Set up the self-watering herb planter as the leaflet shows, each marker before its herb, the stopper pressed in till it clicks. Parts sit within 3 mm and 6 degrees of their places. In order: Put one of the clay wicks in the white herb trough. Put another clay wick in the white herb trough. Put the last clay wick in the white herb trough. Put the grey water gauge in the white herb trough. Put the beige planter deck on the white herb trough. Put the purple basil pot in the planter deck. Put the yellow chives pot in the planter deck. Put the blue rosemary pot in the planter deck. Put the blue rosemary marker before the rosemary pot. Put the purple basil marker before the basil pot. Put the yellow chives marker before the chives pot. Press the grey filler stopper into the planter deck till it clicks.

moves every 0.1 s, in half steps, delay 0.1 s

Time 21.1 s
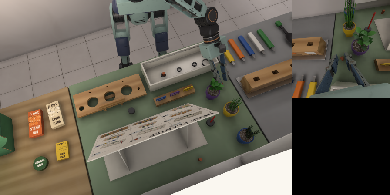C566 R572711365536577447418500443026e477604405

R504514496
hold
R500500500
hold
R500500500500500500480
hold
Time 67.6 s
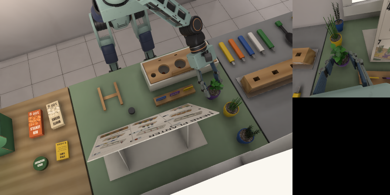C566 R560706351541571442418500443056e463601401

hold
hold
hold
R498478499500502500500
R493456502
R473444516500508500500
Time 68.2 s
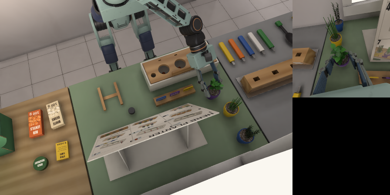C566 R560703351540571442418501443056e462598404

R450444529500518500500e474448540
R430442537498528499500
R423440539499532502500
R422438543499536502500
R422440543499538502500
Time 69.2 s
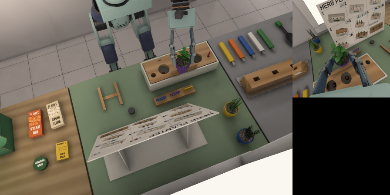C566 R519677373501570429400501499056e454570439

R427540534501526503500e504502495
R455548520500518500500
R485544507
R497528501500504500500
hold
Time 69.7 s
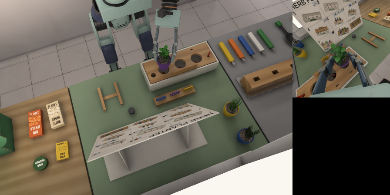C566 R509687378492571430401500512056e456572433

hold
hold
R502516501
R504532501
R504538501
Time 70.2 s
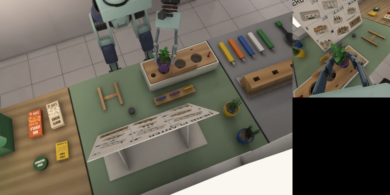C566 R509691378491571430401500513056e458575429

R502536501
R499532502
R500528500
R500520500
R500512500
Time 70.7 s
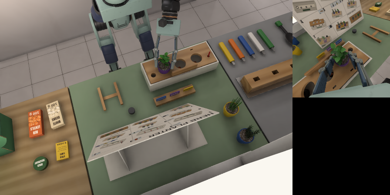C566 R509699378491571430401500513056e462580422

R499506502
hold
hold
R500500500
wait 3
R500500500500500500524
hold
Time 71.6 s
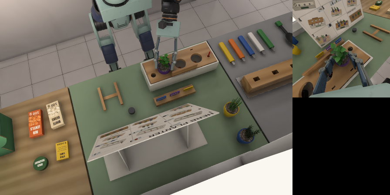C566 R509700378491571430401500513056e462580421

hold
hold
hold
hold
R501494504
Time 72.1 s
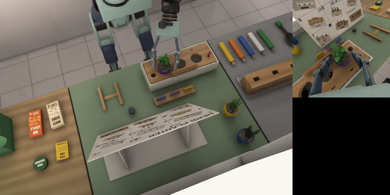C566 R509700378491571430401500513080e462580421

R503480516
R504466527
R505454534500498500500
R508446539500496500500
R516434546499494502500
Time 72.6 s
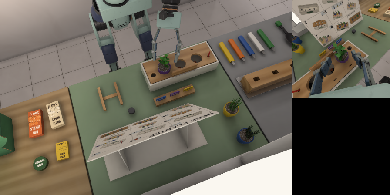C566 R510688387493571430401500511080e459572434

R536432542499490502500e487464580
R567440521500486500500e498486535
R587460492500484500500e510508482
R595478465500482500500
R591490444498480499500
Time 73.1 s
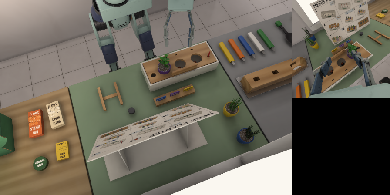C566 R531676387503570429400500496080e460570439

R587500431496476499500
R579508424496474499500
R574512420496470499500e506538439
R571516416497468497500e500540439
R565522415497468497500e499542442
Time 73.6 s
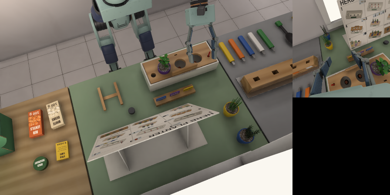C566 R550678368518569430403500474080e464580422

R563526416496468499500e499546442
R560532417496468499500e499552442
R558538418497470497500e500556443
R552546423499472497500e504560444
R543548436498476499500
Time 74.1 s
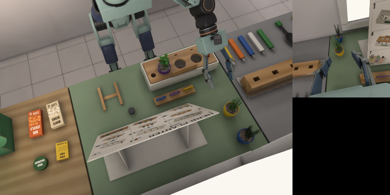C566 R566687346537567436414499449080e466595407

R529542457496484499500
R519530475499490497500
R508516488
hold
R500500500
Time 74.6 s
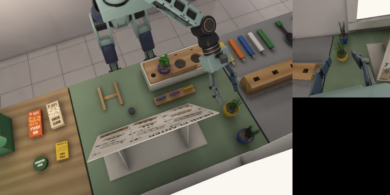C566 R571694340543566439418500443080e467602402

hold
R502506494
R510516484498500499500
R516526478
R518530479
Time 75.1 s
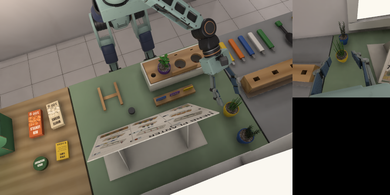C566 R573698336543566438418499443080e469605400

R515528482
R512528483
R512526483
R512524483
R507520486
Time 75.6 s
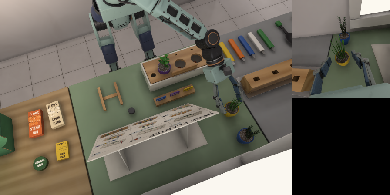C566 R576704332543566438418499443080e473613397

R504510493
hold
hold
hold
R500500500501500498467
hold
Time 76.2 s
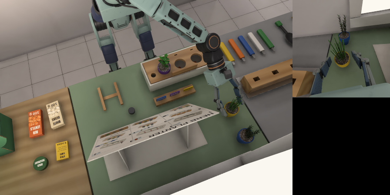C566 R577705331543566438418500443080e474614396

R498500499500500500500
hold
R500500500
hold
hold
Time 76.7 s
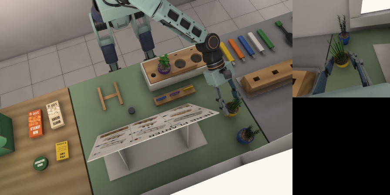C566 R577705331543565438418500443056e474614396

hold
R499480502
R496460507500502500500
R478450528500506500500
R459452552500510500500
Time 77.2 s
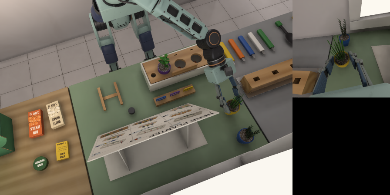C566 R575699334542566437417500444056e472608399

R446452566500514500500e466438531
R441452575500516500500
R437454578500520500500
R437454580499522502500
R439454579501524503500
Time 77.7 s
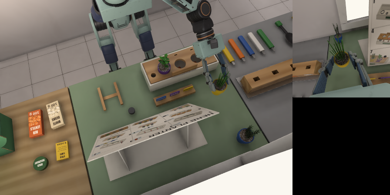C566 R559686354533565431410500457056e464591410

R439454580502524501500
R438458582500524500500e489446564
R436464582499524502500e489452564
R431478578501522503500e491456564
R426494574502520501500e490462560
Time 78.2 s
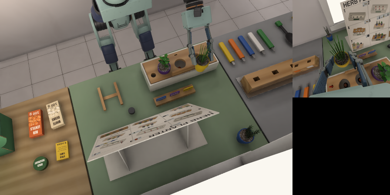C566 R542677375518566427403500476056e460576428

R425518559500518500500e495478539
R430540544499516502500
R456550525499510502500
R482546509502506501500
R495530502
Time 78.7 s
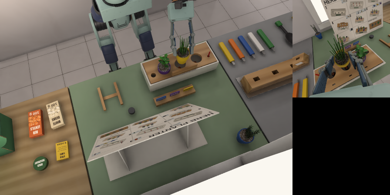C566 R527687385509566425401500488056e462575429

hold
R499500502
hold
hold
hold
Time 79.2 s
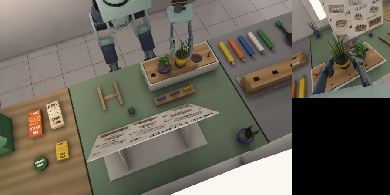C566 R527687385509566425401500488056e463576428

R499516502
R499532502
R500538500
R500534500
R500530500
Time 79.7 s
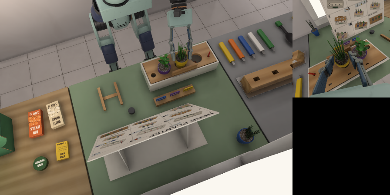C566 R527695385509566425401500488056e467581422

R499528502
R499520502
R500514500
hold
hold
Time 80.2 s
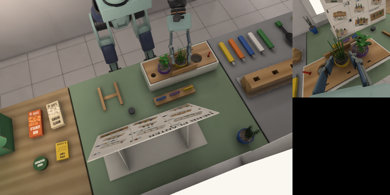C566 R527699385508566425401500488056e470584418

hold
R500502500500500500510
hold
hold
hold
R499490508
